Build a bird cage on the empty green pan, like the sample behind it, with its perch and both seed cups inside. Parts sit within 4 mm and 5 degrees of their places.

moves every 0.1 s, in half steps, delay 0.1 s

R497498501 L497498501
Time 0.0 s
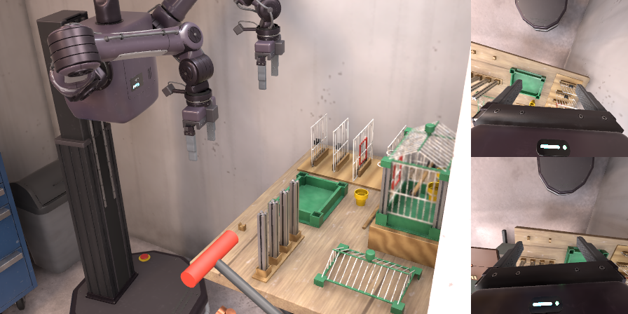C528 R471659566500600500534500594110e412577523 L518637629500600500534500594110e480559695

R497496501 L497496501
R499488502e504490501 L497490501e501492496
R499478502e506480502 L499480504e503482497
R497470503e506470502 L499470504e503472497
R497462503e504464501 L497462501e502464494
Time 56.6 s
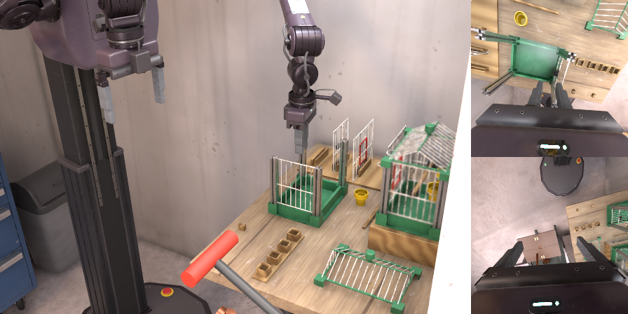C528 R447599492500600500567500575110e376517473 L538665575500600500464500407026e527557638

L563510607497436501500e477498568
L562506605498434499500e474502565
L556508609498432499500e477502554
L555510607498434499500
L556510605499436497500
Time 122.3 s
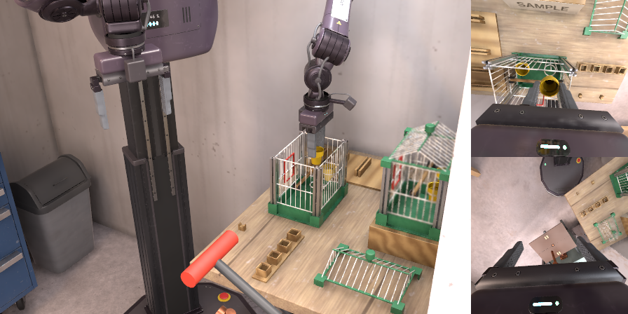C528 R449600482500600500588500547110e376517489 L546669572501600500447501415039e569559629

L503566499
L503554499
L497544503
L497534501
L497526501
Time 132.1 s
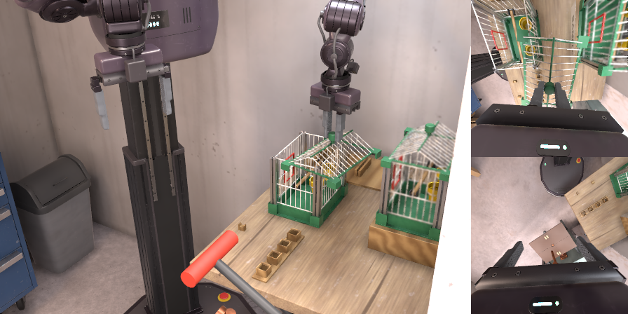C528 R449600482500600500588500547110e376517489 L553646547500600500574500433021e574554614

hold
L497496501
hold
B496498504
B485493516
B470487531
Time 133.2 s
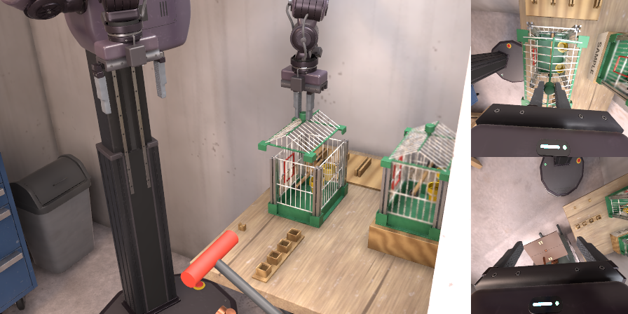C528 R445598501501600499579500561110e373517493 L536645581500600499584499445021e551554646

hold
hold
hold
hold
hold
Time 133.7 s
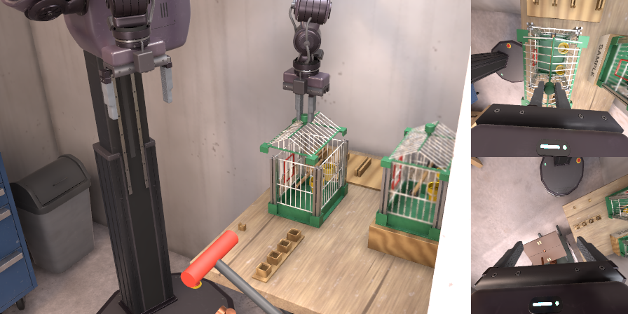C528 R449600497499600501579500561110e374517493 L539647579499600501584501446021e547554649

hold
hold
hold
hold
R501500498 L511496504
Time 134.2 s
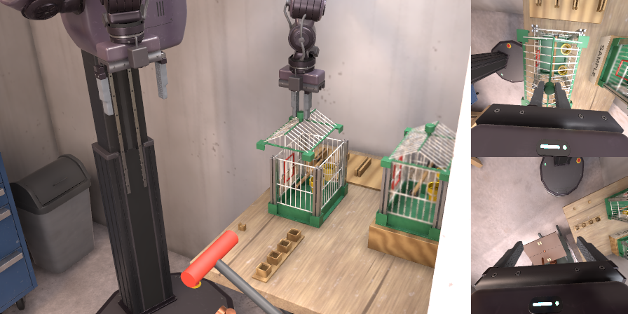C528 R447600499500600500579500562110e374517494 L537646581500600500584500446021e547554650

L519492514
L523488520498500499500
L524486518
L517496512
L511508504
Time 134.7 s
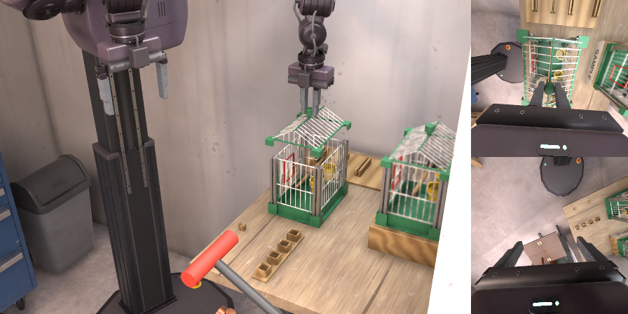C528 R446599500500600500579500562110e374517494 L543644585500600500584500446021e546554654

hold
hold
hold
L495496503
hold
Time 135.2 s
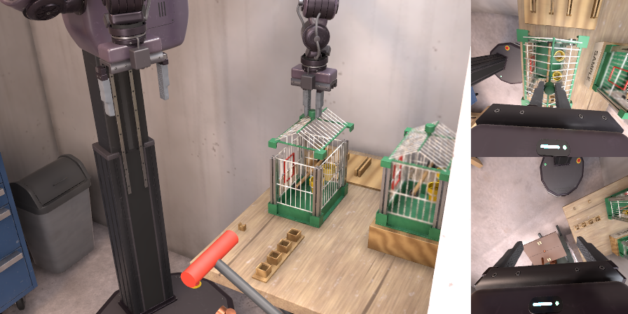C528 R447600499500600500579500562110e374517494 L545646584500600500584500446021e545554655

hold
hold
hold
L495498503500498500500
L492502506
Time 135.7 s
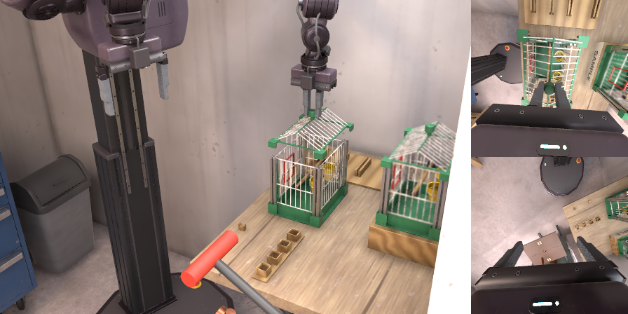C528 R447600499500600500579500562110e374517494 L545646585500600500584500446021e545554655

L492516506
L495530503
L497534501
L498534499
L496528499
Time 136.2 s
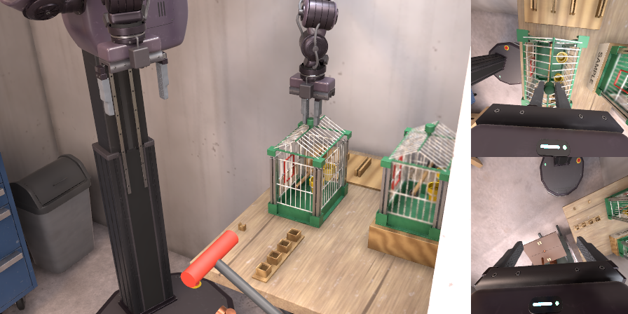C528 R447599499500600500579500562110e374517494 L544653585500600500585500447021e546556654

L497520501
L497510501
L496504501
hold
hold
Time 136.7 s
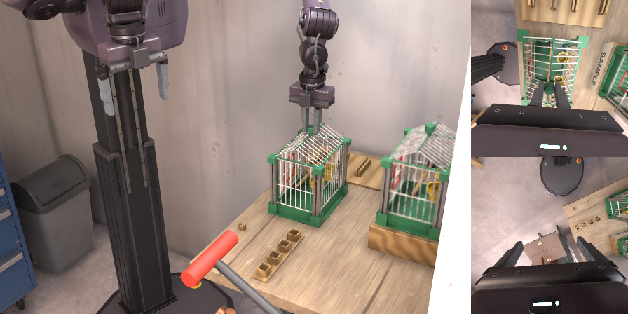C528 R447599499500600500579500562110e374517494 L544658585500600499585500447021e546557652

L497498501
hold
L497500501500500500515
L497498501
L497496501
hold
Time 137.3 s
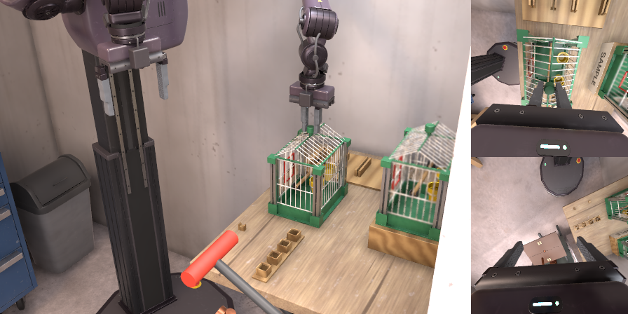C528 R447600499500600500579500562110e374517494 L544658585500600499585500447024e546557652

hold
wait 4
L497482501
L496464501
L490446505
L482438511
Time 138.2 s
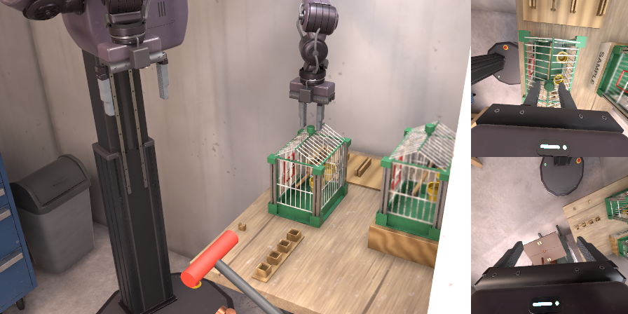C528 R447600499500600500579500562110e374517494 L544654585500600499585500447036e546556654

L461452524
L443474535
L437490541
L438496539
L448498532
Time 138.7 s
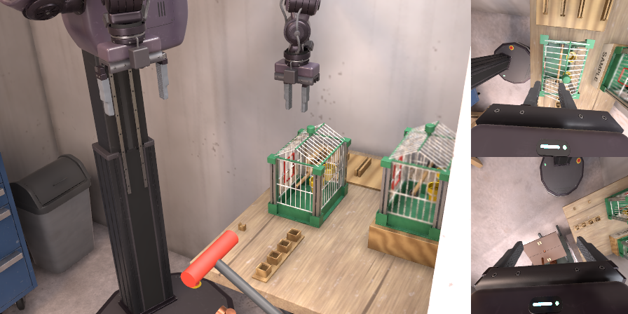C528 R447599499500600500579500562110e374517494 L533644592500600499585500447036e542555662

L459500525
L469500518
L480500511
hold
hold
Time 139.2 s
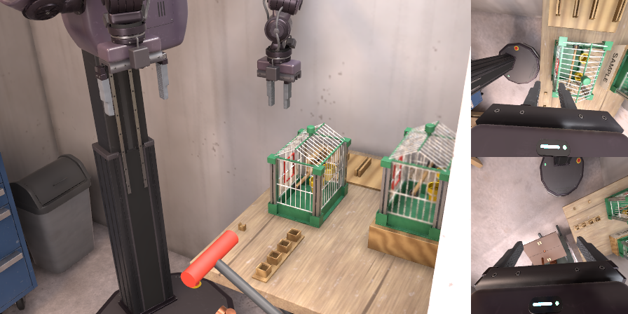C528 R447599499500600500579500562110e374517494 L523644598500600499585500447036e539555667

L497498501
hold
hold
hold
hold
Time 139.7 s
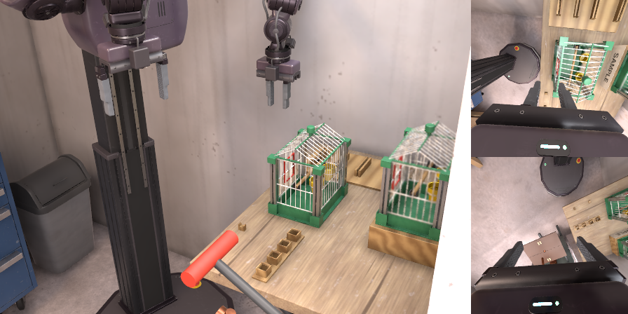C528 R447600499500600500579500562110e374517494 L523644599500600500585500447036e539555667

hold
hold
hold
hold
hold
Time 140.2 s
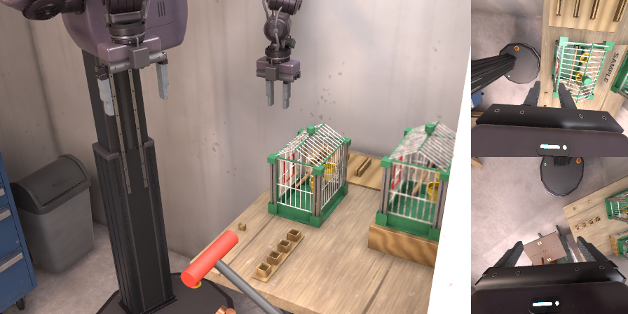C528 R447599499500600500579500562110e374517494 L523644599500600500585500447036e539555667

done
